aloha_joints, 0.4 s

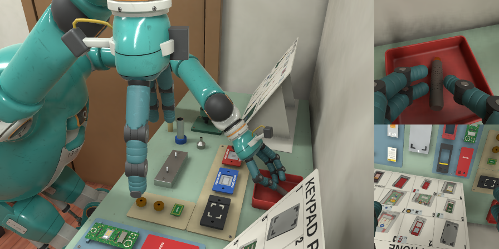R joints 165 35 98 53 52 111 30, 491 -490 357, 0 0 -100, 0 100 0, 126, tips 0 -75 146, 12 74 147, -12 74 147. L joints 130 19 -95 56 70 -43 142, 725 -172 44, 63 -35 -70, -49 -87 -1, 17, tips 0 17 145, 12 -18 146, -12 -17 146. Torso joints 294. Base. Camera 563 -793 552, -8 87 -49, 100 9 -1
[2.267, 0.338, -1.651, 0.983, 1.221, -0.750, 2.478, 0.13, 0.000, 0.017, 0.145, 0.012, -0.018, 0.146, -0.012, -0.017, 0.146, 2.886, 0.607, 1.711, 0.931, 0.900, 1.938, 0.520, 1.00, 0.000, -0.075, 0.146, 0.012, 0.074, 0.147, -0.012, 0.074, 0.147, 0.294, 0.000, 0.000, 0.000]

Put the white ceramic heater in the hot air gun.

[2.399, 0.532, -1.643, 1.304, 1.351, -0.920, 2.541, 0.34, 0.000, 0.031, 0.145, 0.012, -0.029, 0.146, -0.012, -0.030, 0.146, 2.883, 0.605, 1.712, 0.937, 0.900, 1.934, 0.517, 1.00, 0.000, -0.075, 0.146, 0.012, 0.074, 0.147, -0.012, 0.074, 0.147, 0.295, 0.000, 0.000, 0.000]
